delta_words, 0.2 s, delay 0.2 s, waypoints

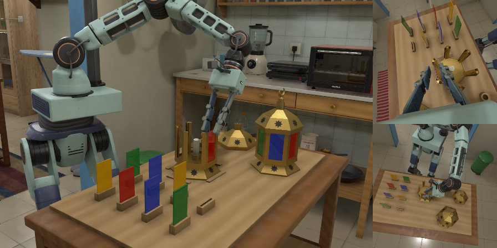R 83 309 1058, -32 85 -43, -80 0 60, 28. Camera 480, 1 28 96, 100 -2 0

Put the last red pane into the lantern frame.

R left 40 up 30 near 40 tipaway 0
